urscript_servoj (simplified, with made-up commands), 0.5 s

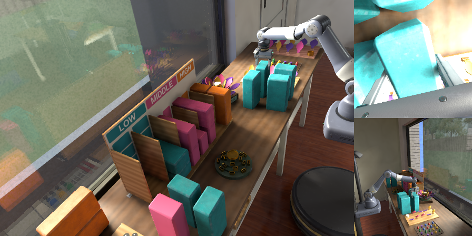R joints 18 51 51 0 78 68, 615 -184 211, -1 1 -100, 100 6 -1, 68. Torso joints 576. Base. Camera 92 1410 1094, 52 -61 -60, -82 -54 -16
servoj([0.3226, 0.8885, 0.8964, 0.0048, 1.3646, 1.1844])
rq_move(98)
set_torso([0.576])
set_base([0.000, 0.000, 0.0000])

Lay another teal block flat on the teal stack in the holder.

servoj([0.3208, 0.8636, 0.8774, 0.0004, 1.4004, 1.1870])
rq_move(134)
